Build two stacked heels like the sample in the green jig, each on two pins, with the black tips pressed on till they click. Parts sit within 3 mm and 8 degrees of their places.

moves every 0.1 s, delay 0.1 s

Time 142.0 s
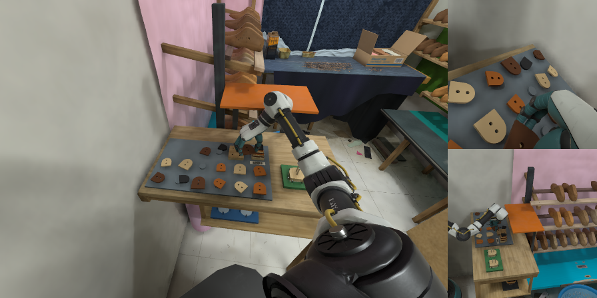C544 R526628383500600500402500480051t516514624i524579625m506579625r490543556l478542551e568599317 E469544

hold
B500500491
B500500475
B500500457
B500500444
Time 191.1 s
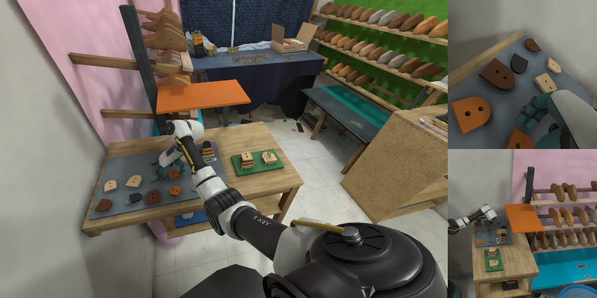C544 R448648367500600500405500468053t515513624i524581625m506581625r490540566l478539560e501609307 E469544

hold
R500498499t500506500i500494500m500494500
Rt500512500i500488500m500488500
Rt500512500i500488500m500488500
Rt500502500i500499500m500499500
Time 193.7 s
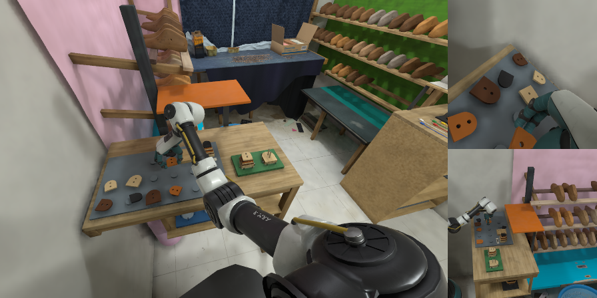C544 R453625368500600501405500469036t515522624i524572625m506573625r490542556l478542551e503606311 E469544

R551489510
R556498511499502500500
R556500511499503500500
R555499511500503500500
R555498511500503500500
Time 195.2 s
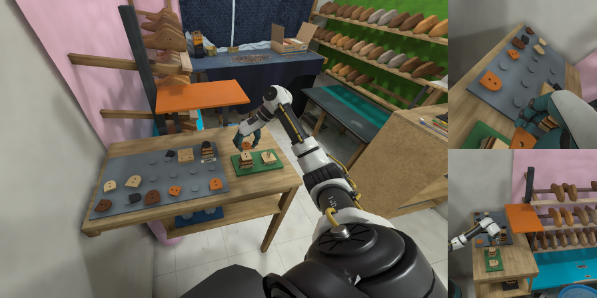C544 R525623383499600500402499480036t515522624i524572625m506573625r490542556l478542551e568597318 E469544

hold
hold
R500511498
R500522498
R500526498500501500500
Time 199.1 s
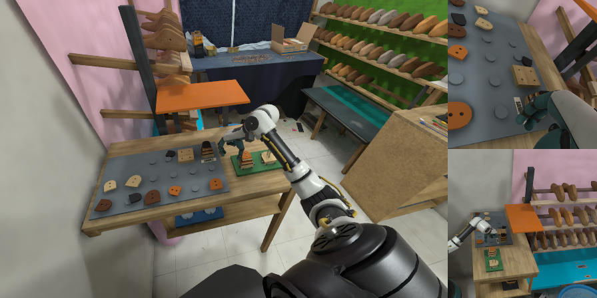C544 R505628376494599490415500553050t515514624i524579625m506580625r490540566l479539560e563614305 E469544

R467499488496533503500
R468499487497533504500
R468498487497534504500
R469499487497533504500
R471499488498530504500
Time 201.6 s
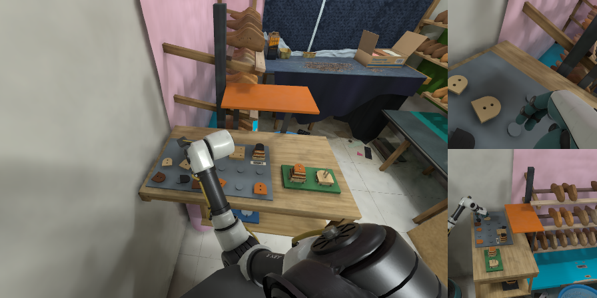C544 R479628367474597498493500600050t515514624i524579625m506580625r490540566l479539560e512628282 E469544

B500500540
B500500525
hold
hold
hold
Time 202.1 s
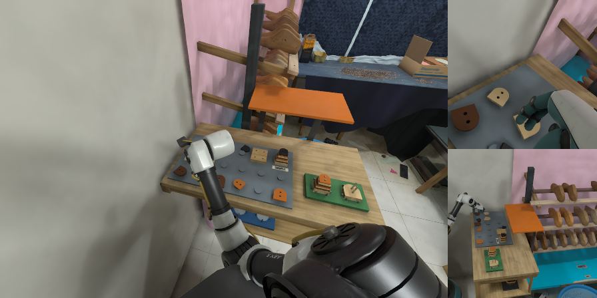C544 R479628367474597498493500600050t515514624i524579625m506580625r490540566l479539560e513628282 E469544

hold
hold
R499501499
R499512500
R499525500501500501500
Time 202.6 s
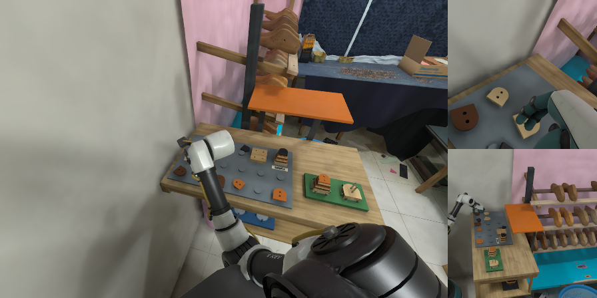C544 R479630368474597498493500600050t515514624i524579625m506580625r490540566l479539560e513629281 E469544

R500534501
R500536501
R500531500
R499523499
R499512499
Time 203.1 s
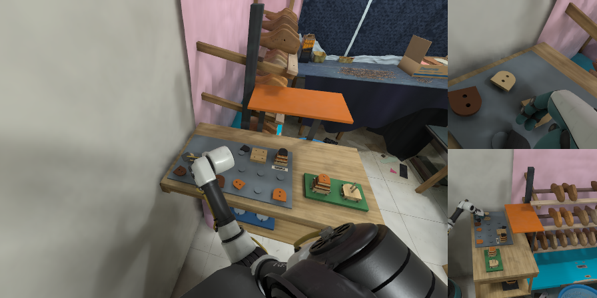C544 R479647368473596499493499600050t515514624i524579625m506580625r490540566l479539560e519632275 E469544

R499504499
hold
Rt500506500i500494500m500494500
Rt500512500i500488500m500488500
Rt500512500i500488500m500488500
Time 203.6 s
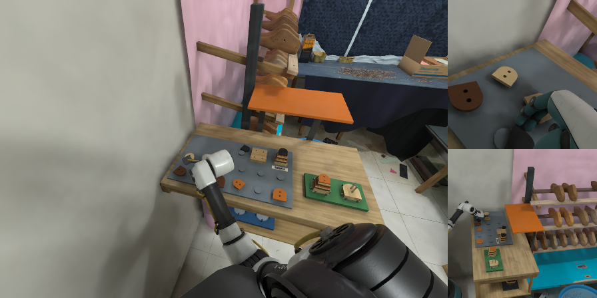C544 R479648368473596499493499600039t515520625i524573625m506574625r490540566l479539560e519632275 E469544

Rt500501500i499500500m500499500
Rt501505499i499500500m500500499r500500499l500501499
Rt501510497i499498499m500498498r500500497l501500497
Rt501511498i500495499m500495498l501500497
Rt500511498i500493499m500493498r500500497l501501497
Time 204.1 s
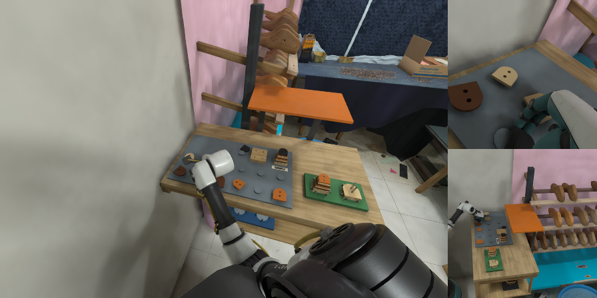C544 R479648368473596499493499600034t515523624i524572625m507572625r490540564l479539557e519632275 E469544

Rt500510498r500500497l501501497
hold
Rr500500497l500500498
hold
Rt501511498r500501497l500500498
hold
R499499500
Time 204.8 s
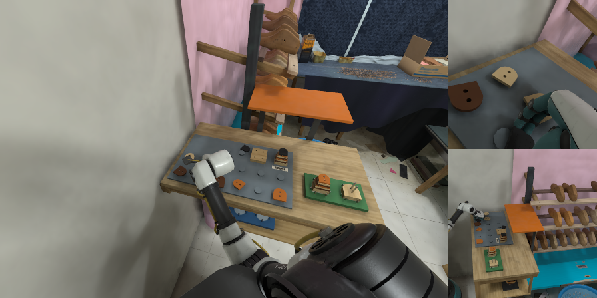C544 R479648368473596499493499600034t515522624i524571625m507571625r490541558l479540552e519632275 E469544

Rr500501499l500501499
hold
R499498499
Rm499495499r500501499l500501499
hold
R499492499
R499479499
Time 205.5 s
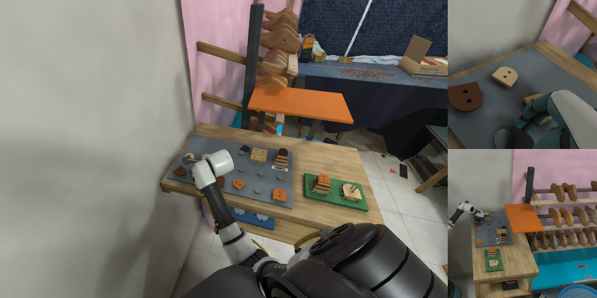C544 R479648368473596499493499600034t515522624i524571625m506571625r490542556l478542551e519632275 E469544

R499464499
R499451499
R503447501500496500500
R510450504500489498500
R519464508500480497500
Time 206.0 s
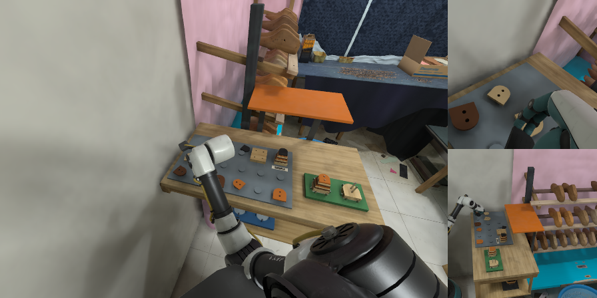C544 R480628369473596498489499599034t515522624i524571625m506571625r490542556l478542551e517628286 E469544

R526481512501471495500
R531495513502467495500
R532498513502465495500
R531498512502465496500
R531498513503465496500
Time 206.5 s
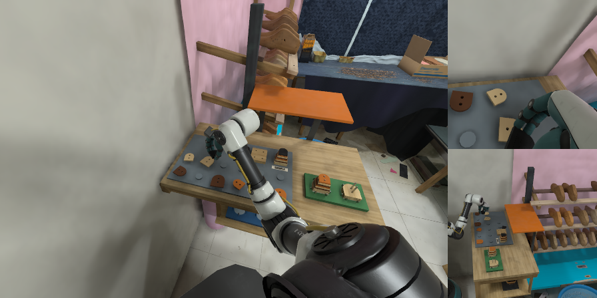C544 R494621375485598490441500581034t515522624i524571625m506571625r490542556l478542551e550618305 E469544

R531498513504466497500
R531498513504465497500
R532499513505465498500
R532499513505465498500
R531498512505467499500
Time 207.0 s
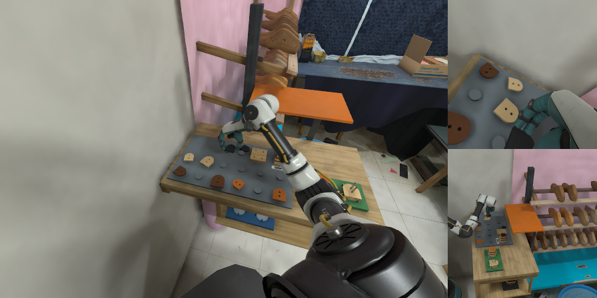C544 R510621381498600492405500532034t515522624i524571625m506571625r490542556l478542551e565603315 E469544

R529498511505468499500
R525498509505473500500
R518498506504480500500
R511498503502488500500
R504498500501494500500
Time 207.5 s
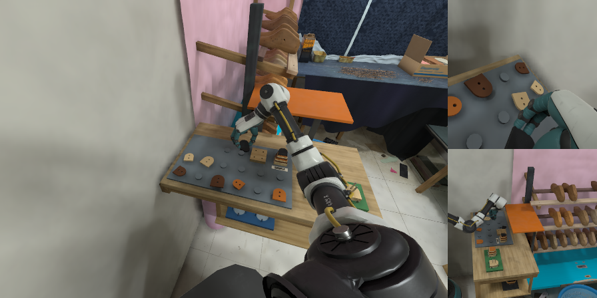C544 R523621387500600499401500487034t515522624i524571625m506571625r490542556l478542551e563597321 E469544

hold
R500498498500500499500
hold
hold
hold
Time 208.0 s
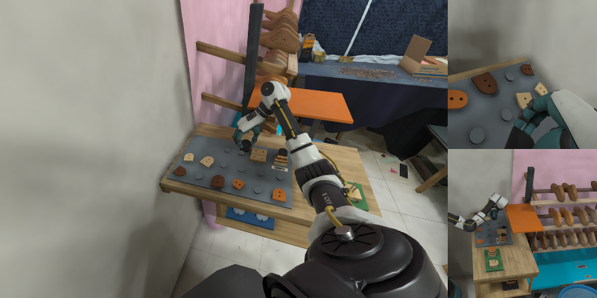C544 R524621387501600499401501484034t515522624i524571625m506571625r490542556l478542551e562597321 E469544

B500500493
B500500479
B500500463
R500498498 B500500450
B500500440
B500500431
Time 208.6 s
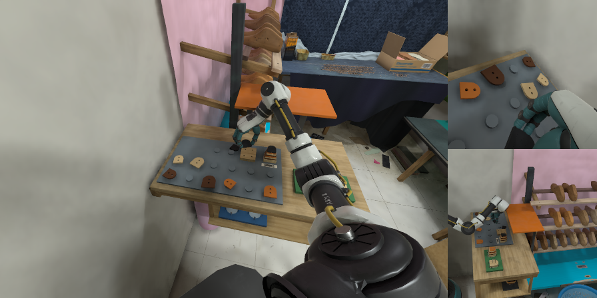C544 R524621387501600499401501484034t515522624i524571625m506571625r490542556l478542551e565597319 E469544

B500500426
B500500425
B500500426
B500500431
B500500441
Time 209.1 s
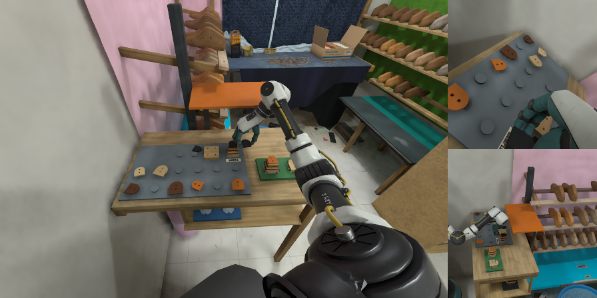C544 R524621387501600499401501484034t515522624i524571625m506571625r490542556l478542551e564597319 E469544

B500500453
B500500466
B500500481
hold
hold
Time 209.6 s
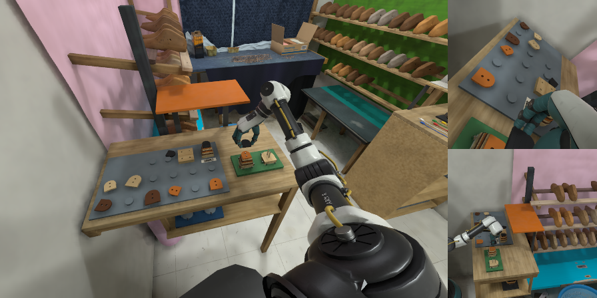C544 R523621387501600499401501484034t515522624i524571625m506571625r490542556l478542551e562597321 E469544

hold
hold
hold
R501506496500499500500t501514497i499492498m500494498r499501500
R501515494500498500500t502523494i498488497m500489497l501500501
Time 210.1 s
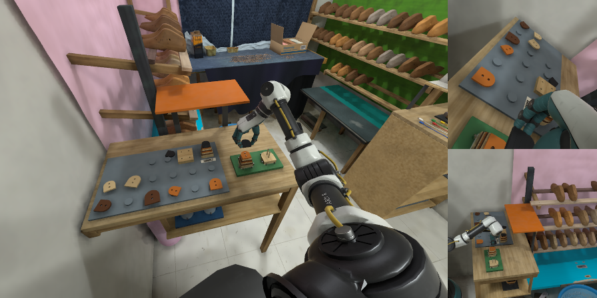C544 R524622387501600499401501483034t515522624i524571625m506571625r490542556l478542551e562597321 E469544

R502522492500497500500t502528492i498486496m500487496
R501521493t503529491i498485496m500487496
R501517495
R500512496500499500500m499486496
R500506498l500500499
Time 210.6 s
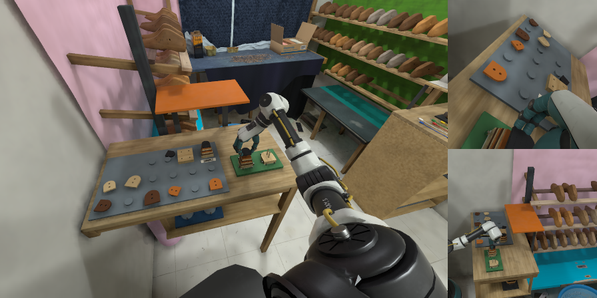C544 R524632385501600499402501480032t515523624i524570625m507571625r490543557l479542551e563601318 E469544

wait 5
R500498498
hold
R500498498
hold
hold
R499500499
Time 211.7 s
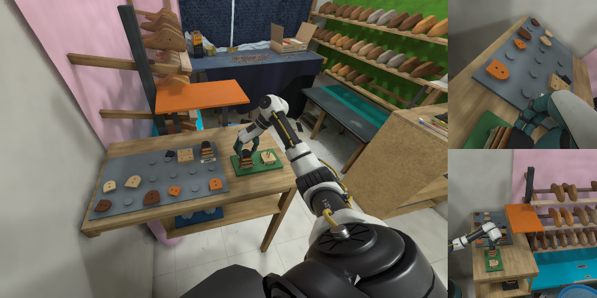C544 R525633385501600499402501480032t515523624i523570625m506571626r489543556l478542551e563601318 E469544

R499502499
R499504499
R500504498
R500505498
R500506498
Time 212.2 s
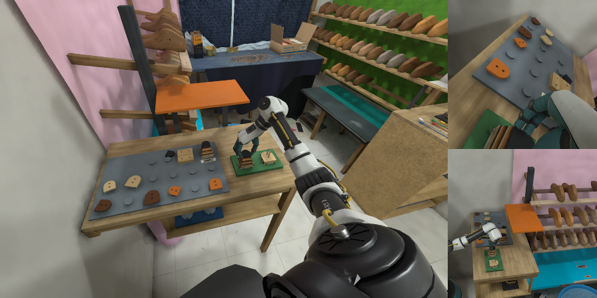C544 R525635385501600499402501480032t515523624i523570625m506570625r489543556l478542551e563601318 E469544

hold
R500505499500500499500
R500501499
R500498498
R500498498
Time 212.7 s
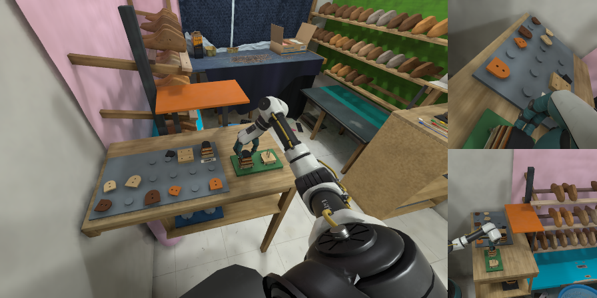C544 R525634385501600500402501480032t515523624i523570625m506570625r489543556l478542551e563601318 E469544

hold
R499498498
hold
hold
R500496499
R500493499
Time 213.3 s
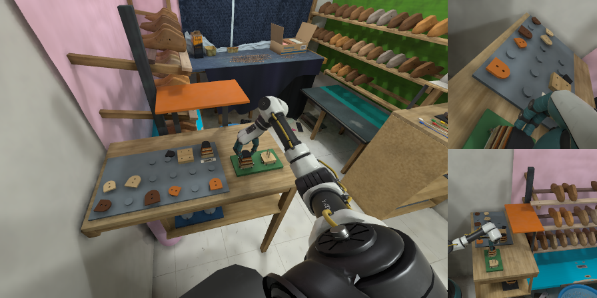C544 R524634385501600499402501480032t515523624i523570625m506570626r489543556l478542551e563601317 E469544

hold
hold
R499497498
hold
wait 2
R500500498t502528491r500500499
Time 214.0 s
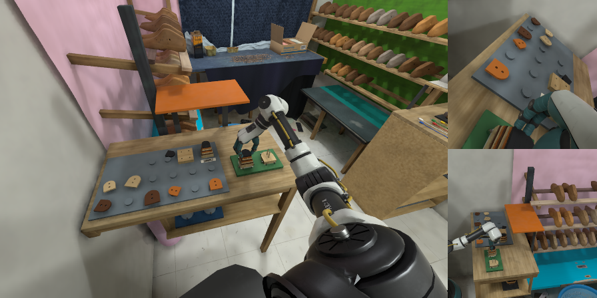C544 R524633385501600499402501480032t515523624i523570625m506570626r489543556l478542551e563601317 E469544

R500502498t501522494i499489497m500490496
R500502498t500508499i500496499m500496499r500501500
Rt500499500i500501500m500501500r500500501
Rt500497500i500503500m500503500
Rt500496499i500505500m500505500
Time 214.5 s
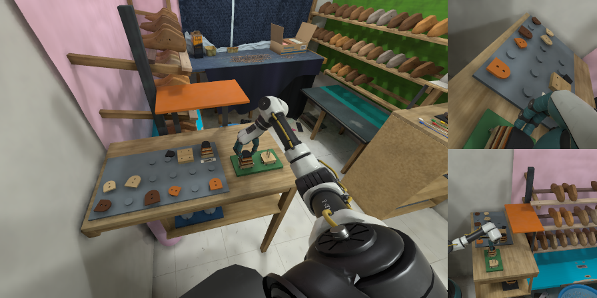C544 R525634385501600499402501480037t515520625i524572625m506572626r490543557l478542550e563601317 E469544

Rt500493499i500509500m500508499r500500503l501498502
Ri500505500m500505500r500498506l501498505
Rt501497500r500499504l500499504
Rt501500500r500498506l500499505
Rt500501501r500498503
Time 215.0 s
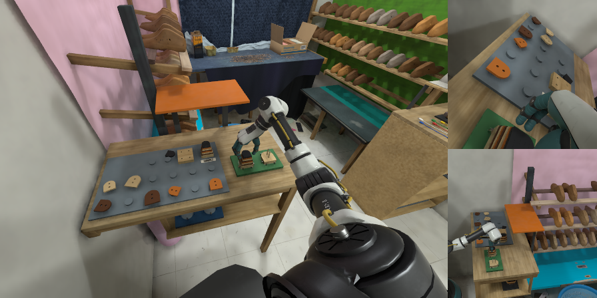C544 R525634385501600499402501480050t515514624i524579625m506579626r490541563l478540556e563601317 E469544

Rr500499503l501500504
Rl501500502
hold
Rr500500501
R499492498500501500500t500488500i500512501m500512500
R499481498500504500500
R498478498500511500500i500509500
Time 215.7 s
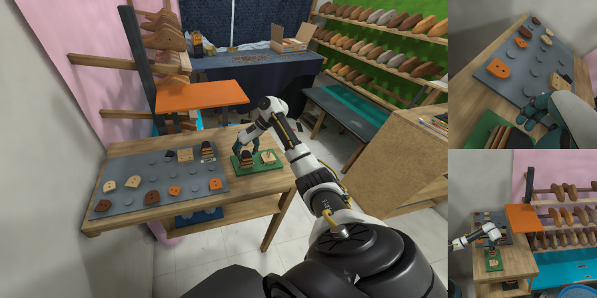C544 R524633384501600499402501481062t515509625i524585626m506585626r490540566l479539559e564600317 E469544

R497487498500523500500
R496495498500532500500
R495498498501535500500
R494498497501535501500
R494498497501535501500
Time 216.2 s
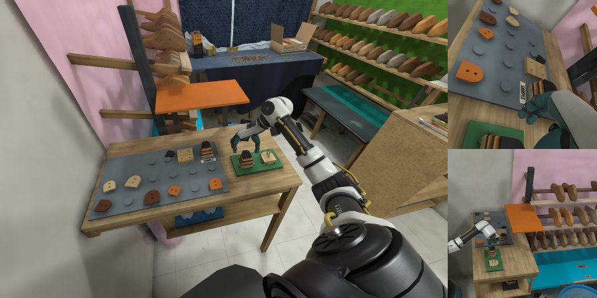C544 R523628384501600499404502527073t515503625i524590626m506590626r490540566l479539559e577601309 E469544

R494498495500535500500
R493499492500535500500
R492499488501535500500
R492499484501535500500
R491499480500535500500
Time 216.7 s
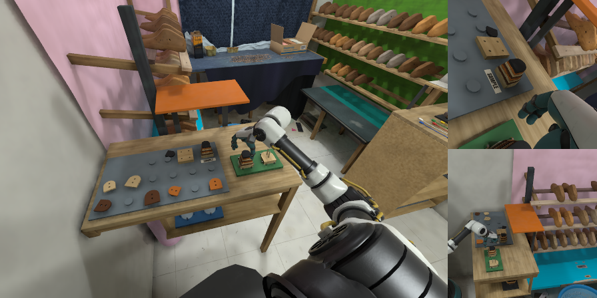C544 R520628381500600500437500578073t515503625i524591626m506590626r490540566l479539559e578609300 E469544

R490499476500535500500
R490499472500536499500
R490499471500536499500
R489500470499535499500
R490500470499533499500
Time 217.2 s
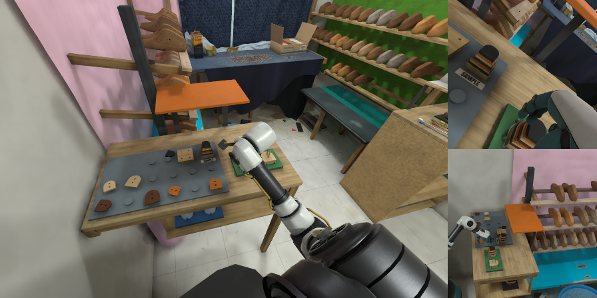C544 R516628369499600501494499600073t515503625i524591626m506590626r490540566l479539559e546629287 E469544

R491499474499528499500
R493499481499521499500
R496500489499512498500
R498500495
R499499498499501499500
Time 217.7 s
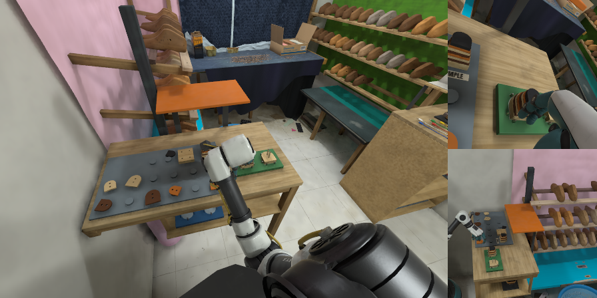C544 R513628359500600500532500595073t515503625i524591626m506590626r490540566l479539559e526632279 E469544

hold
hold
R498498499500500500500
hold
R498499500
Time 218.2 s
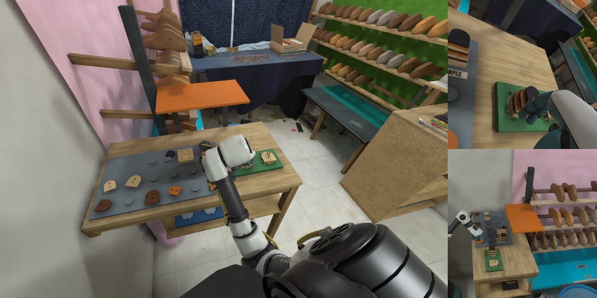C544 R513628359500600500532500595073t515503625i524591626m506590626r490540566l479539559e525632280 E469544

R498500500
R498499500
hold
hold
hold
B500500503
